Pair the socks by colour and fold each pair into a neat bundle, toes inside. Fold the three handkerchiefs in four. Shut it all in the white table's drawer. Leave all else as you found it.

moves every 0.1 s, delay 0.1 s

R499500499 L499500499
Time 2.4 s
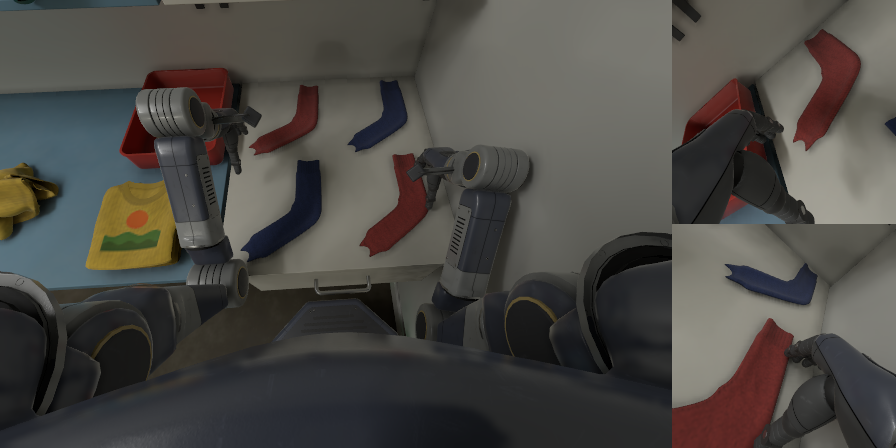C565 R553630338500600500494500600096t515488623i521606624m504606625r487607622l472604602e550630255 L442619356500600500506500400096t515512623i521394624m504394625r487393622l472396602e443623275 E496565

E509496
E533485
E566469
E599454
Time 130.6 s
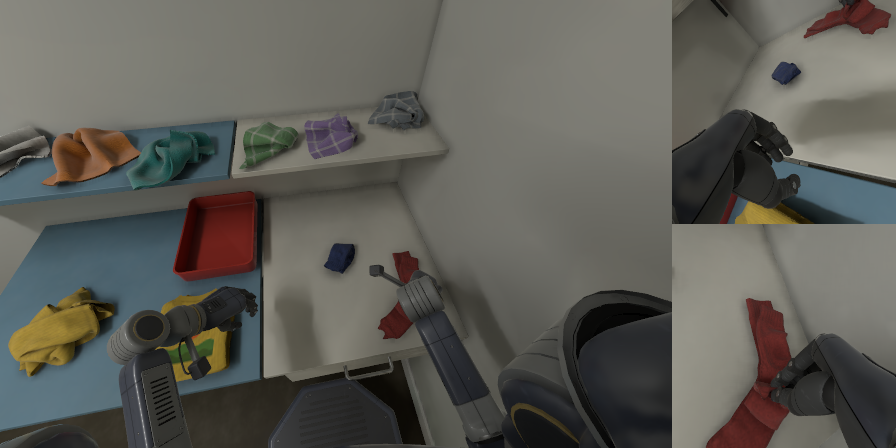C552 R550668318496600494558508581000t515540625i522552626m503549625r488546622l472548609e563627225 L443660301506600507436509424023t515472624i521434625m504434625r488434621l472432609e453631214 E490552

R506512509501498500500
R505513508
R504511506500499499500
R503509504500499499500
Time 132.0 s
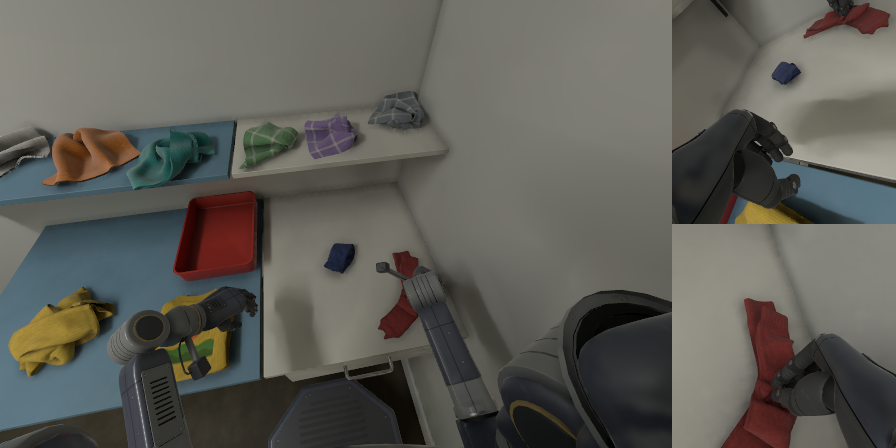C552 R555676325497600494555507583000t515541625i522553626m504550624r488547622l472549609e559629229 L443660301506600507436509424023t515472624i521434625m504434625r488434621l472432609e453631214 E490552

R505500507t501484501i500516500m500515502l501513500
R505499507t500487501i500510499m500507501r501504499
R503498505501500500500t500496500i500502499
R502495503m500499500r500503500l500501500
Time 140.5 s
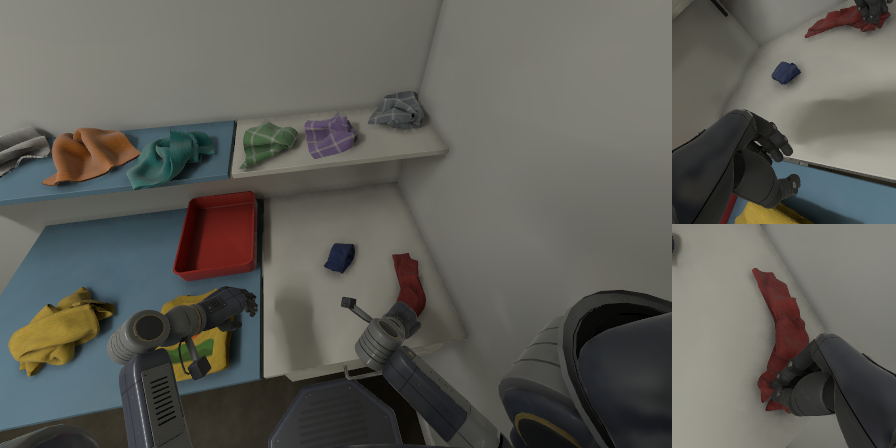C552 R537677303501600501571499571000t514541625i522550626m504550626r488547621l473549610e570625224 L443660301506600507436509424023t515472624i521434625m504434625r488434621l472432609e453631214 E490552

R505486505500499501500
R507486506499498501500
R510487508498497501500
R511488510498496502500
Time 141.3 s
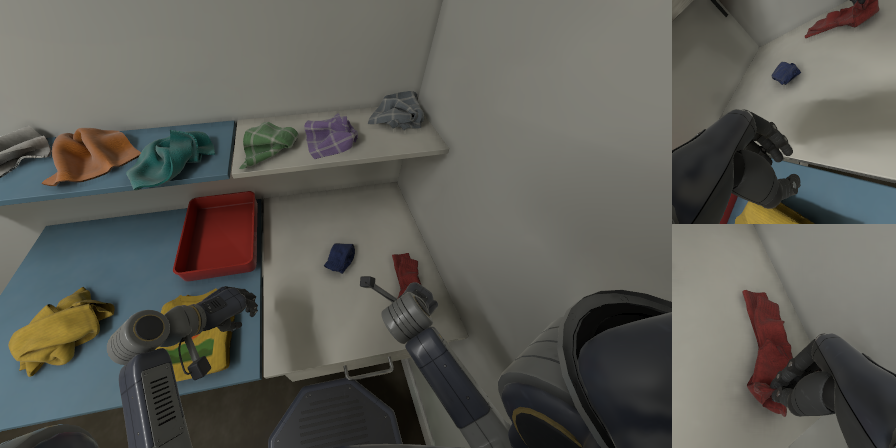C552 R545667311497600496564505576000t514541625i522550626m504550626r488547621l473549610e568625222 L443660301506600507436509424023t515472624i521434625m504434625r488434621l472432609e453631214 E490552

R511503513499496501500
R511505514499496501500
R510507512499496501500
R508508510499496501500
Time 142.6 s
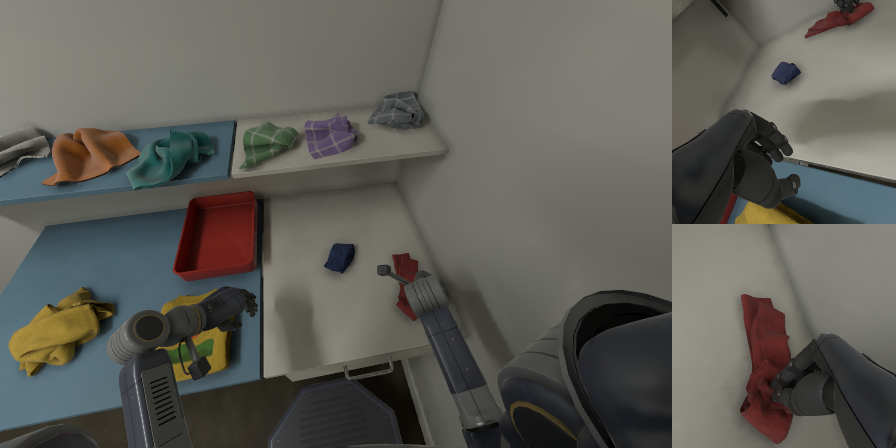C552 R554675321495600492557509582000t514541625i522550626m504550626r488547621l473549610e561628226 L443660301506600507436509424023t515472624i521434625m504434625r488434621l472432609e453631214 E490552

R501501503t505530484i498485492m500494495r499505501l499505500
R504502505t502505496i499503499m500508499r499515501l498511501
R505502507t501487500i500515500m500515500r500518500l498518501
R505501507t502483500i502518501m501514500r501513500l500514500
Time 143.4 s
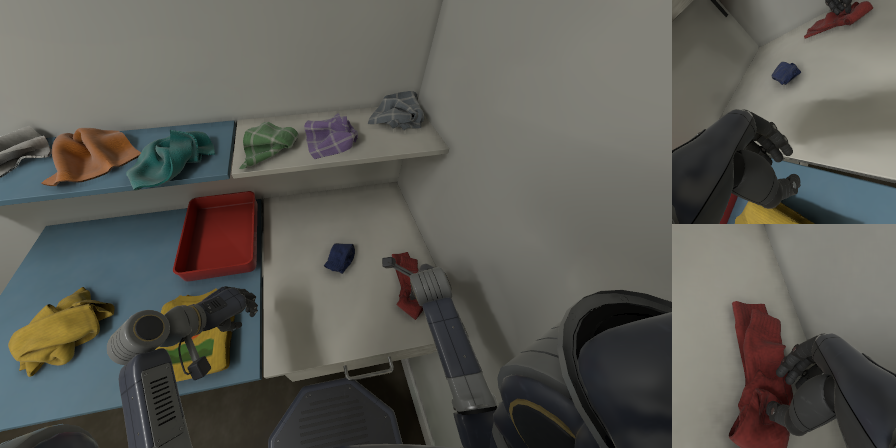C552 R558676327495600493557509582031t515524624i521570625m504569625r488568622l472569610e558630230 L443660301506600507436509424023t515472624i521434625m504434625r488434621l472432609e453631214 E490552

R501493503502499499500t500502500
R499490501503498499500
R498489500503498498500
R498490501502499498500
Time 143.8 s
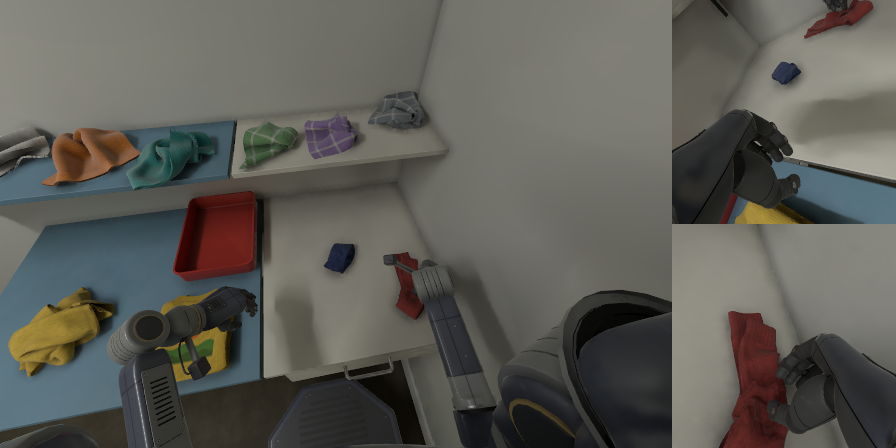C552 R559673329496600495556506583028t515526624i521568625m504568625r488568622l473571609e558630231 L443660301506600507436509424023t515472624i521434625m504434625r488434621l472432609e453631213 E490552

R498490501502499498500
R498491501502499498500
R499494500
hold
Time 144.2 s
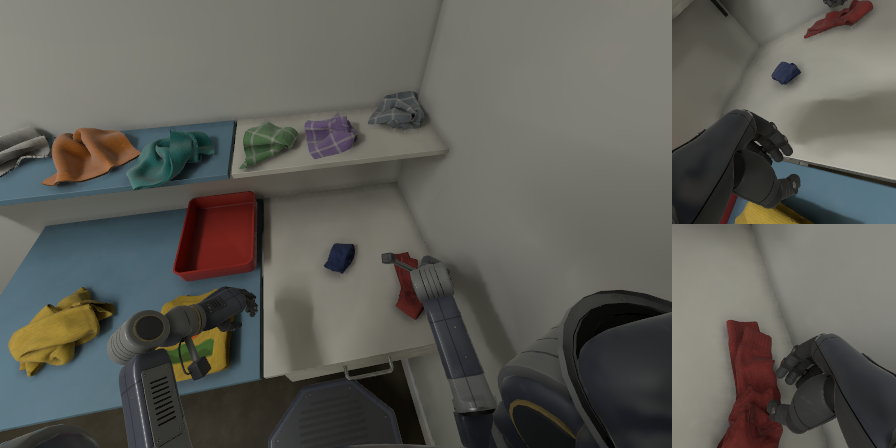C552 R558668330499600498554502584028t515526624i521568625m504568625r488568622l473571609e558630231 L443660301506600507436509424023t515472624i521434625m504434625r488434621l472432609e453631213 E490552

hold
hold
R498499504500496500500t500499500
R497498510500492500500
R497498516500488500500
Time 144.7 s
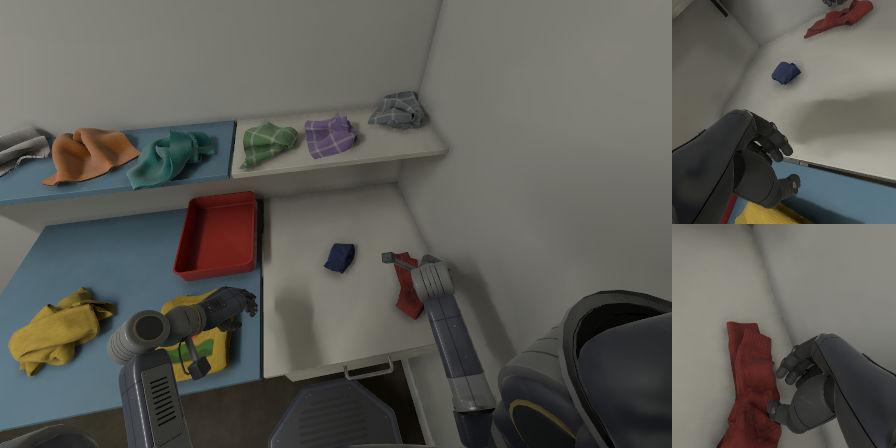C552 R558668331499600498552502585028t515526624i521568625m504568625r488568622l473571609e557630231 L443660301506600507436509424023t515472624i521434625m504434625r488434621l472432609e453631214 E490552

R496499519500485500500
R495499520500483500500
R496499521499482500500
R496500521499482500500
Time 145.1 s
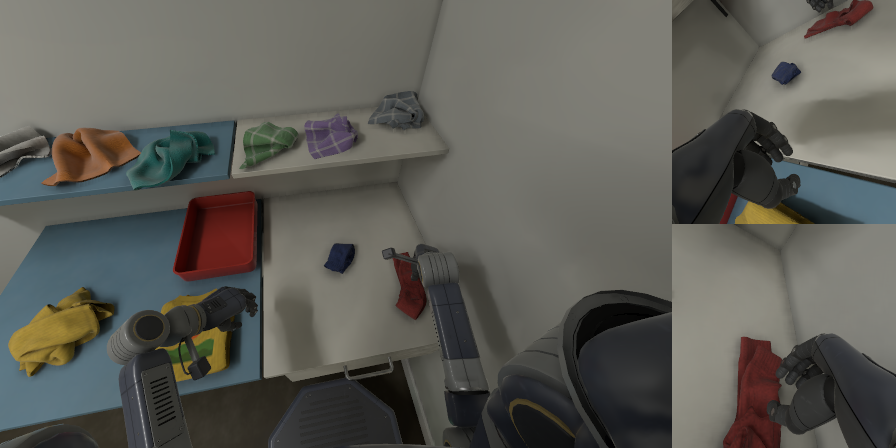C552 R557667339500600497533502594028t515525624i521568625m504568625r488568622l473571609e553632238 L443660301506600507436509424023t515472624i521434625m504434625r488434621l472432609e453631213 E490552

R495502521499482500500
R495506520499482500500
R495509519500483500500
R497512515500486500500
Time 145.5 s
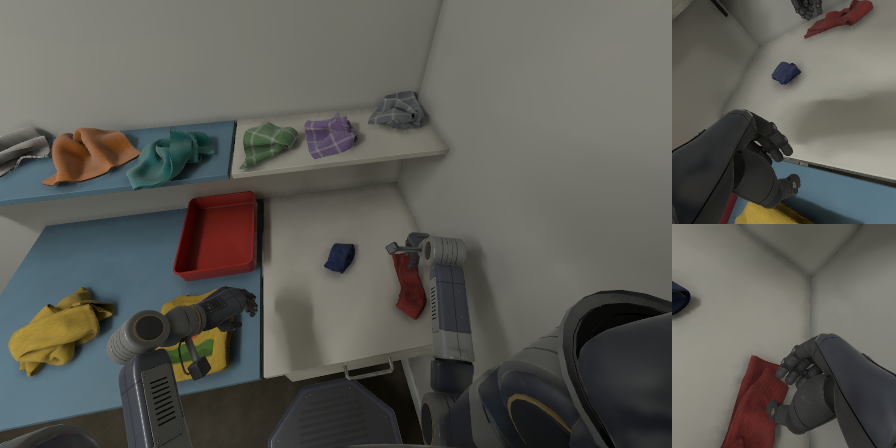C552 R555669349500600495506505600028t515525624i521568625m504568625r488568622l473571609e547634249 L443660301506600507436509424023t515472624i521434625m504434625r488434621l472432609e453631213 E490552

R498513510500490500500
R498513505500495500500
R498512502
R499507500
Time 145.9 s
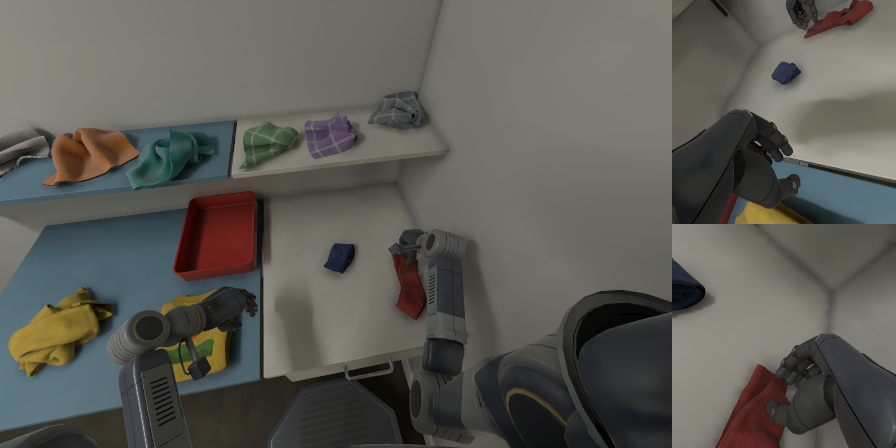C552 R554675354501600495490505599028t515525624i521568625m504568625r488569622l473571609e544634255 L443660301506600507436509424023t515472624i521434625m504434625r488434621l472432609e453631213 E490552

hold
hold
hold
R499501498
hold
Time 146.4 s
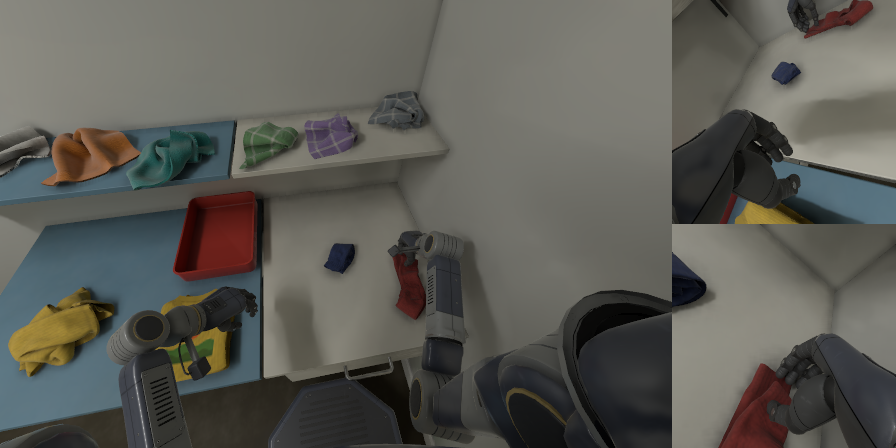C552 R554676355501600495490505599028t515525624i521568625m504568625r488569622l473571609e544634256 L443660301506600507436509424023t515472624i521434625m504434625r488434621l472432609e453631213 E490552

R499501499
R499501499
R500502499
R500503499
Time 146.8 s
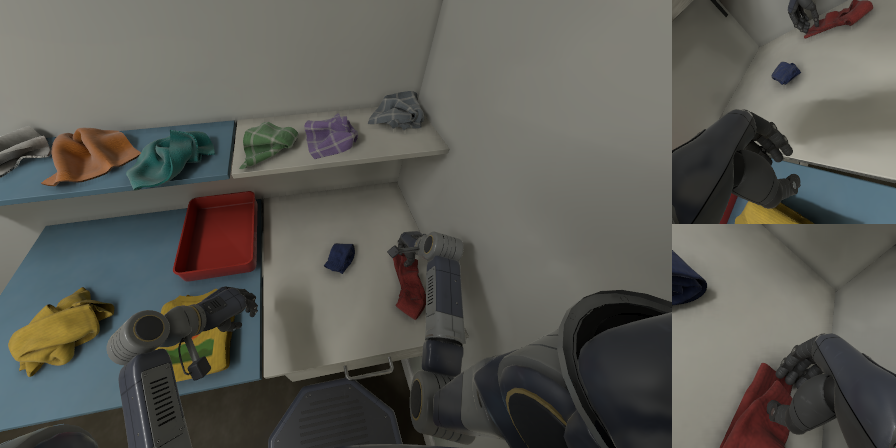C552 R554677355501600495490505599028t515525624i521568625m504568625r488569622l473571609e544634255 L443660301506600507436509424023t515472624i521434625m504434625r488434621l472432609e453631213 E490552

R499503498
R499502498
R499503498
hold
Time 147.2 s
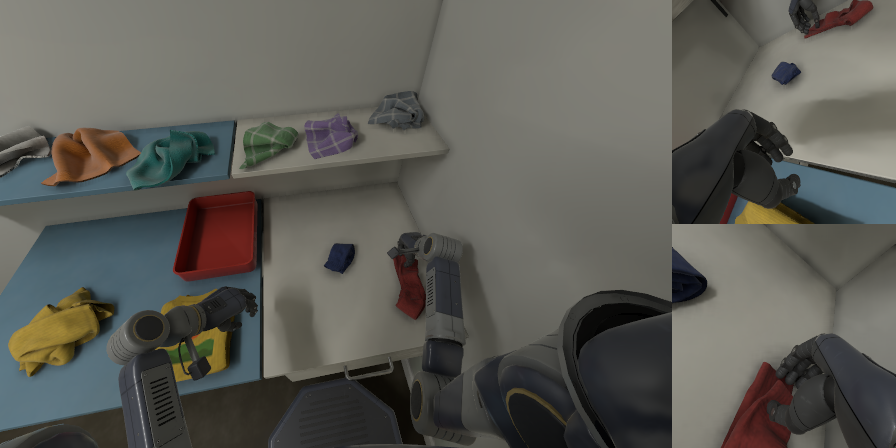C552 R554678355501600495490505599028t515525624i521568625m504568625r488569622l473571609e544634255 L443660301506600507436509424023t515472624i521434625m504434625r488434621l472432609e453631213 E490552

R499503498i500501501
Rt500501501m500501501
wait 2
Rt500501500
hold
Ri500502500
Rt500501499
Rt500507499i500496500m500496500r500495500l500496500
R499503499m500495500r500494500l500495500
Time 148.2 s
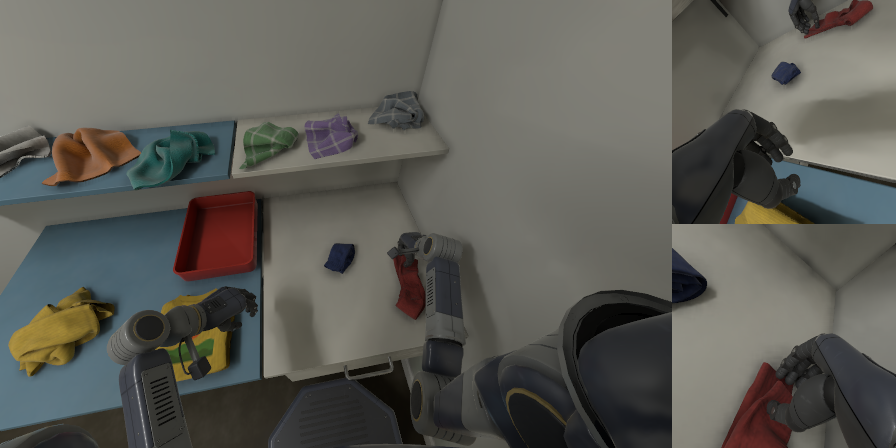C552 R554678355501600495490505599028t515525625i521568625m504568625r488569622l473571609e544634255 L443660301506600507436509424023t515472624i521434625m504434625r488434621l472432609e453631214 E490552

R499503500t500505500m500495500r500494500l500495500
R500503501t500504500i500495500m500495500r500494500l500495500
R500503501i500495500m500495500r500494500l500495500
R499503500t500504500i500496500m500495500r500494500l500495500
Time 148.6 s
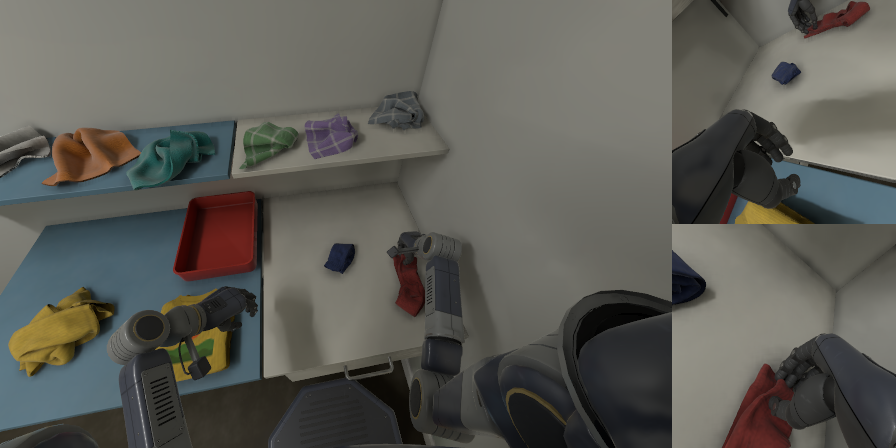C552 R554678355500600495490505599018t515530624i521563625m504563625r488562622l472566609e544634256 L443660301506600507436509424023t515472624i521434625m504434625r488434621l472432609e453631214 E490552

R499503500t500505500i500495500m500495500r500494499l500495500
R499503501t500505500i500496500m500495500r500494499l500495500
R499503501t500506500i500496500m500495500r500494500l500495500
R499503501t501507499i500495500m500495500l500495500
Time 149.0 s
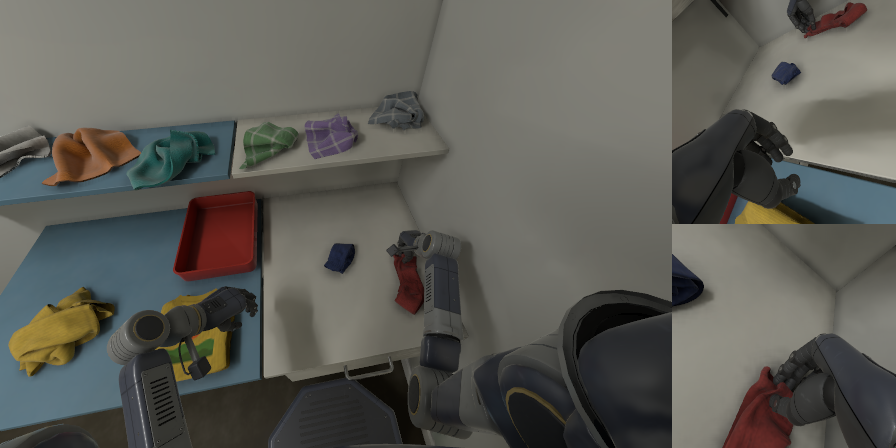C552 R554678357500600495490505599008t514533625i521557625m504556625r488554621l472558609e543633257 L443660301506600507436509424023t515472624i521434625m504434625r488434621l472432609e453631214 E490552

R500503501t501504499i500495500m500495500r500495500l500495500
Rt501502499i500495500m500495500l500495500
Ri500494499m500494499l501495500
Rt501504499i500497499m500499499
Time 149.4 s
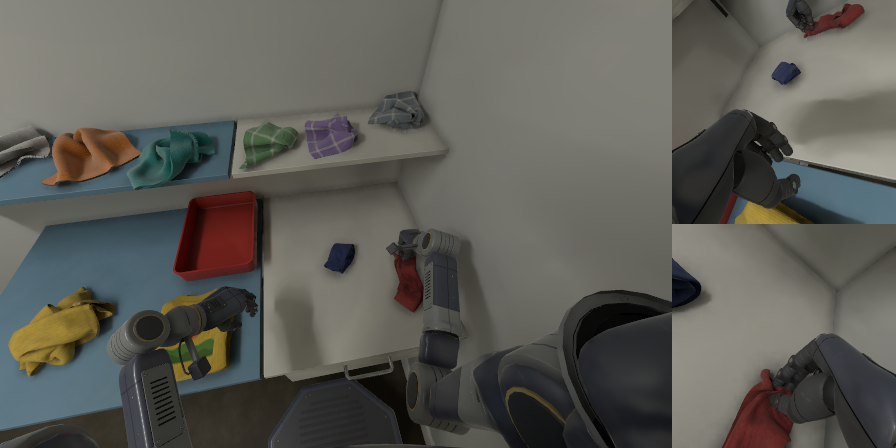C552 R554678358500600495490505599002t514535625i521553626m504551626r487549622l472553609e543633259 L443660301506600507436509424023t515472624i521434625m504434625r488434621l472432609e453631214 E490552

Rt502520494i499491496m500496497
Rt504535485i498484492m501492495
R499502498t506544476i498478488m501488493
hold
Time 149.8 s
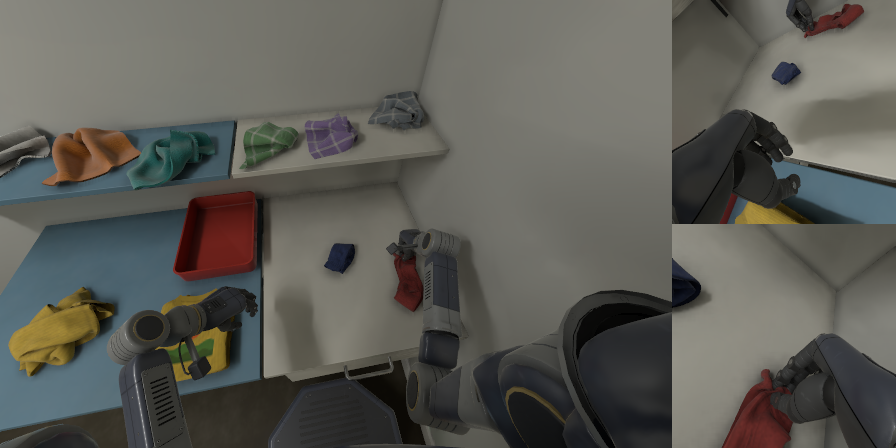C552 R554678358500600495490505599000t515537625i521551626m504550625r488547621l473549609e543633259 L443660301506600507436509424023t515472624i521434625m504434625r488434621l472432609e453631214 E490552

hold
Rt506540477
hold
R500500498
R500495497
R500488496
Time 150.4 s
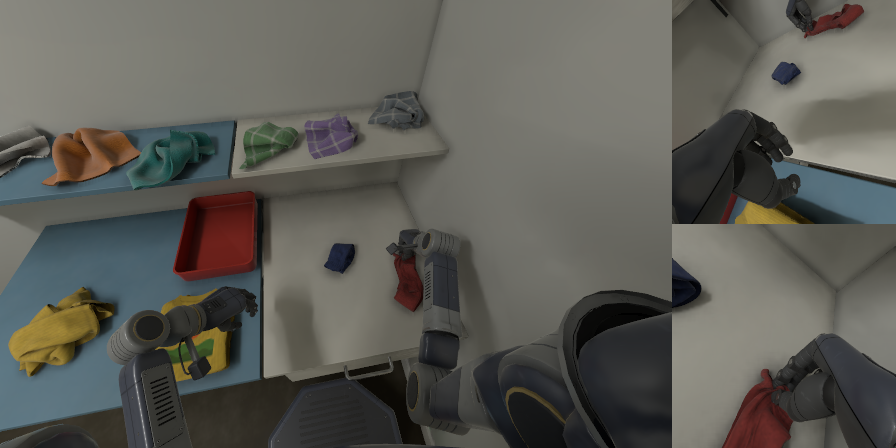C552 R554678358500600495490505599000t515538624i521552626m505550625r488547621l473549609e543633258 L443660301506600507436509424023t515472624i521434625m504434625r488434621l472432609e453631214 E490552

R500483494
R500481491502500500500 L499500498
R500482489504501500500
R500483487505503500500
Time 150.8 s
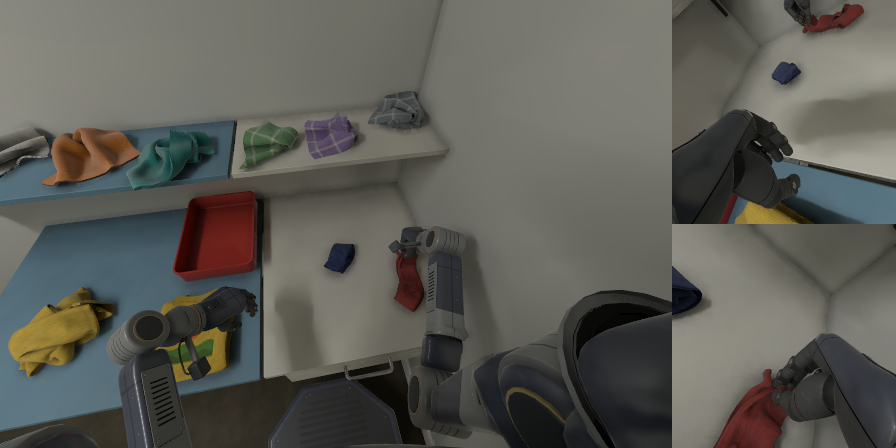C552 R554672355501600496490504599000t515539624i521552626m505550625r488547621l473549609e544633256 L443660301506600507436509424023t515472624i521434625m504434625r488434621l472432609e453631213 E490552

R501484485505503500500
R501487484504503500500
R501491486504502501500
R500494491
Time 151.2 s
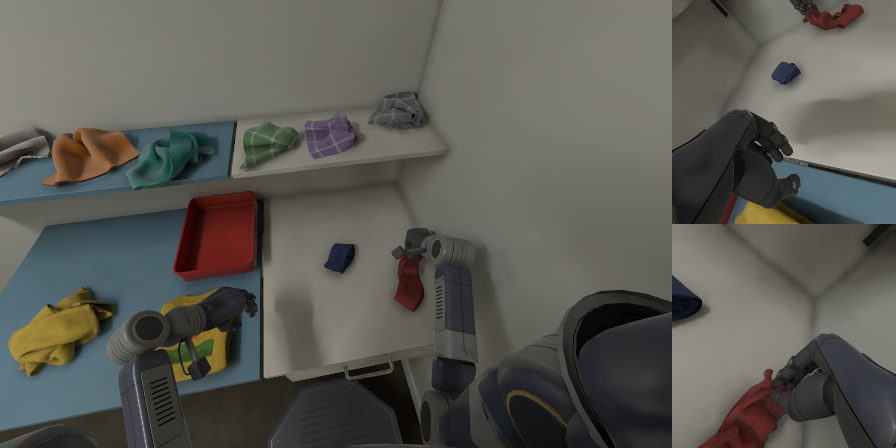C552 R555666350501600503494498600000t514539624i521552626m505550625r488547621l473549609e547634247 L443660301506600507436509424023t515472624i521434625m504434625r488434621l472432609e453631213 E490552

R499497495501501500500
hold
hold
hold
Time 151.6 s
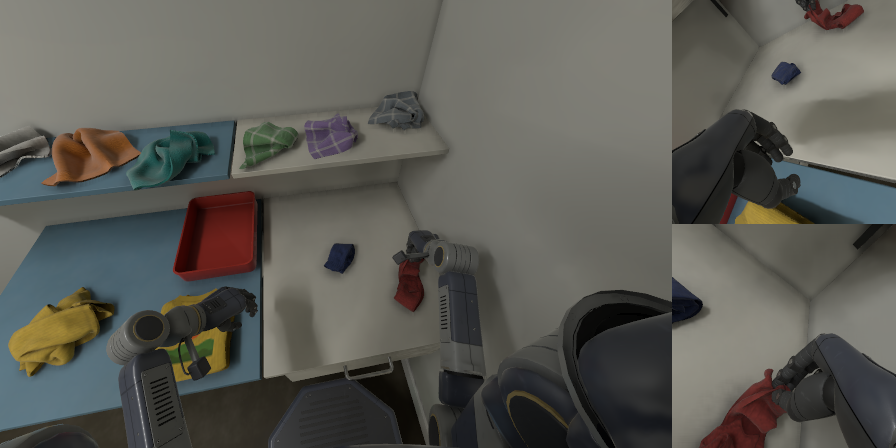C552 R555664347500600506496494600000t514539624i521552626m505550625r488547621l473549609e549633243 L443660301506600507436509424023t515472624i521434625m504434625r488434621l472432609e453631213 E490552

hold
R500498495502502500500
R500497490504504500500
R499497485505505500500
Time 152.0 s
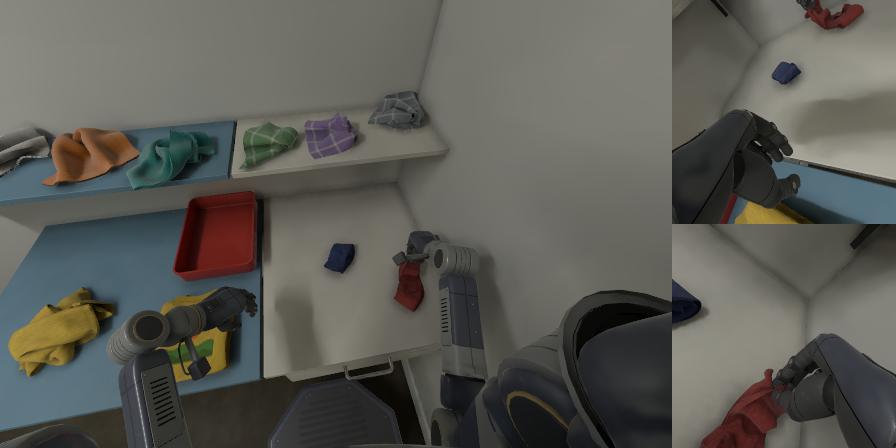C552 R555663347500600507497493600000t514539624i521552626m505550625r488547621l473549609e550633242 L443660301506600507436509424023t515472624i521434625m504434625r488434621l472432609e453631213 E490552

R499497482507506499500
R499498481508507499500
R498500480509508499500
R497503479509510499500
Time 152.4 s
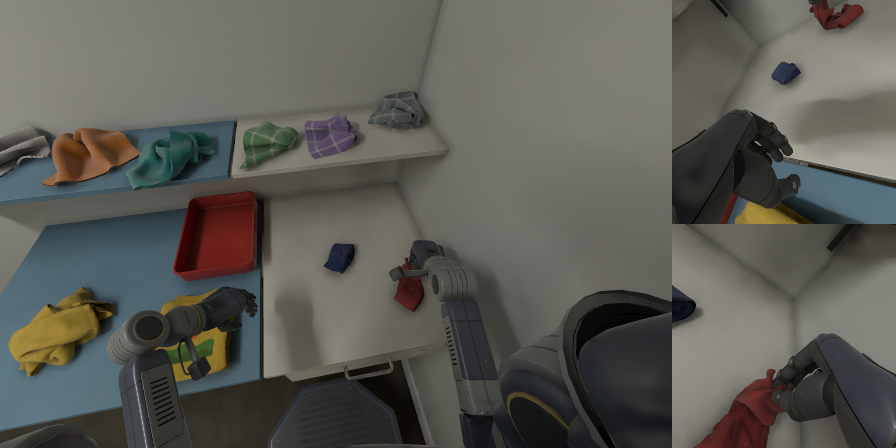C552 R555662340502599516506483598000t514539624i521552626m505550625r488547621l473549609e556630229 L443660301506600507436509424023t515472624i521434625m504434625r488434621l472432609e453631213 E490552

R496505479509511499500
R496508480510511498500
R495510481510511498500
R494512482508510498500
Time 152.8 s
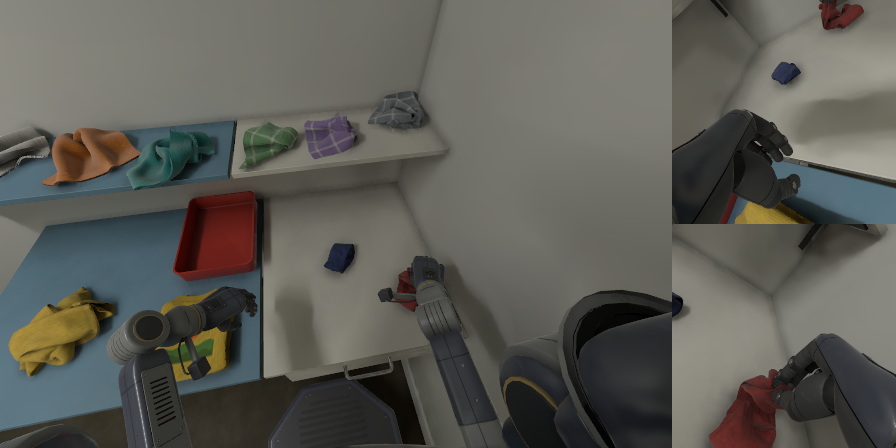C552 R554665331509595531522467592000t514540624i521552626m505550625r488547621l473549609e557623214 L443660301506600507436509424023t515472624i521434625m504434625r488434621l472432609e453631214 E490552

R495512484507509498500
R495513487506508498500
R496513489505507498500
R497511492504506499500
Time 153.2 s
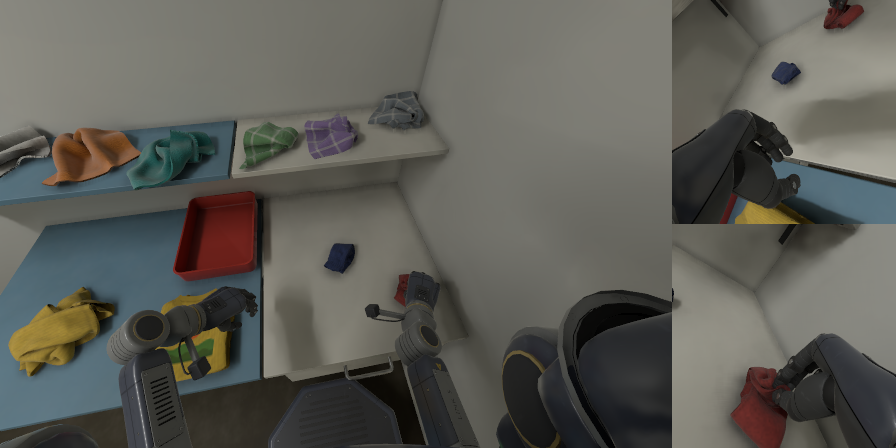C552 R552670326516591539533458584000t514540624i521552626m505550625r488547621l473549609e545618206 L443660301506600507436509424023t515472624i521434625m504434625r488434621l472432609e453631214 E490552

R497509494503504499500
R498505497
hold
hold
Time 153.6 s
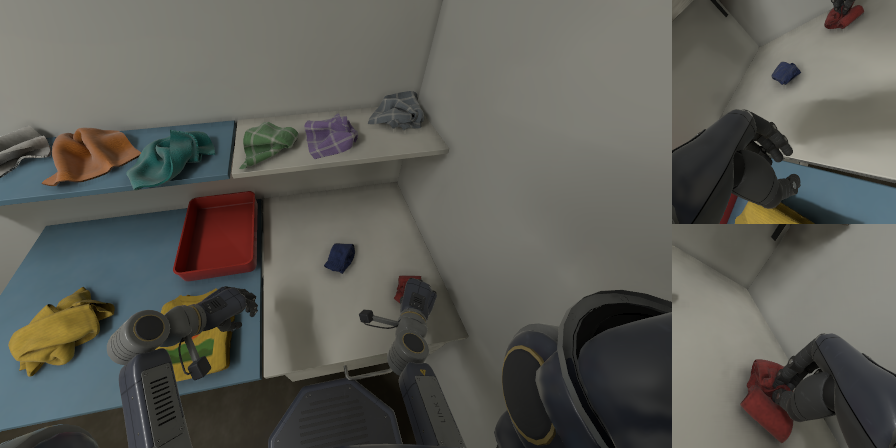C552 R552673324519589541537455581000t514540624i521552626m505550625r488547621l473549609e541617205 L443660301506600507436509424023t515472624i521434625m504434625r488434621l472432609e453631214 E490552

hold
R498499494t506534482i498479490m500491495r500501500l499502500
R495498490t503518492i499492496m499500498r499508501l500505500
R494498488t501497499i500508499m499511500r500514501l498516501
R494499488t501489501i500515501m500513500r500517501l500516500
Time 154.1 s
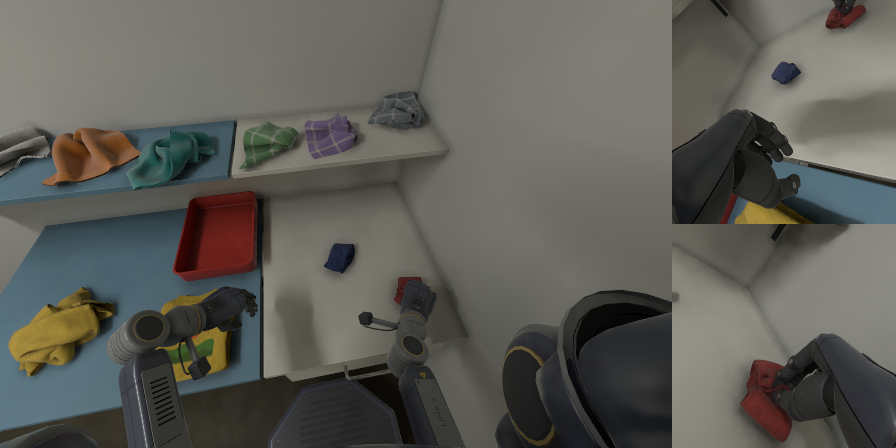C552 R551673323519589541537455581000t514540624i521552626m505550625r488548621l473550609e542616204 L443660301506600507436509424023t515472624i521434625m504434625r488434621l472432609e453631213 E490552

R494499488t501486501i500512499m500514500r501511500
R494499488m500507501r500505499l501505499
R494497490t500496500i500501499
R495495492499500501500i500499500l500501500
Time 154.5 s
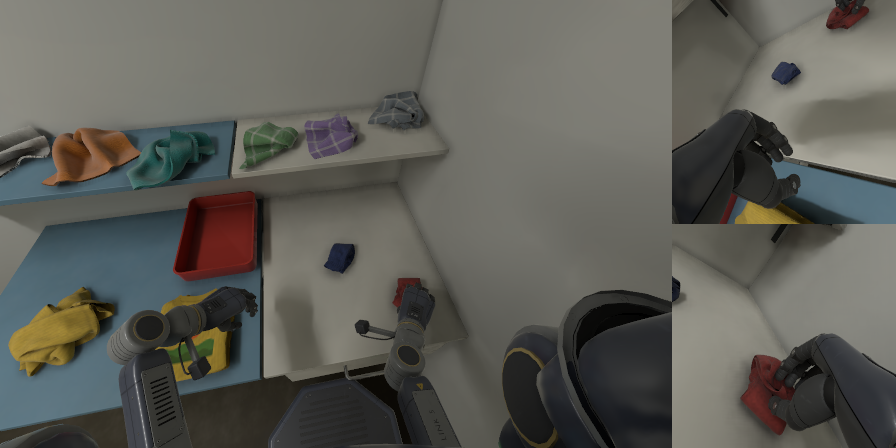C552 R549672317519589541537455581022t515529624i521566625m504565625r488565622l472566609e543613201 L443660301506600507436509424023t515472624i521434625m504434625r488434621l472432609e453631214 E490552

R498492494497499501500m500499500
R499490496496498501500t500501500
R498488497496498502500
R498488497496498502500e494498499
